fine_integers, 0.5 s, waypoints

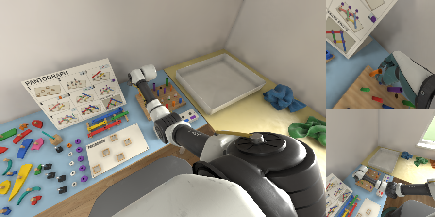R 654 -192 84, 0 0 -100, 98 17 0, 5, tips 15 31 124, 16 59 125, 7 43 72, -10 41 64, -22 39 58. Base. Head -29 54. Camera 70 -38 702, 50 -28 -82, -48 -88 1
65388,-19188,8373,-20175,-24076,15,513,1518,3117,12439,1600,5938,12516,659,4323,7238,-1006,4075,6386,-2151,3915,5790,0,0,0,-5027,9339

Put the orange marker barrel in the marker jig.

64810,-19262,13697,-18509,-25346,-2,0,1499,3872,12254,1668,5242,12350,666,4337,6674,-998,4176,5930,-2112,4086,5359,2,3,0,-5031,9322
